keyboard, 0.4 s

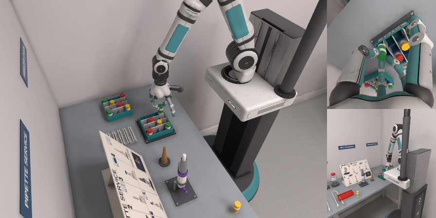R -14 843 868, 0 100 0, -91 0 -42, 20, tips 0 -17 146, 90 -30 145, 11 15 146, -11 15 146, -91 -29 145. Base. Camera 947, 0 71 71, 100 0 0

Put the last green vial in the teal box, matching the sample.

> f28 x15 ring 1 1 0 little 2 0 0
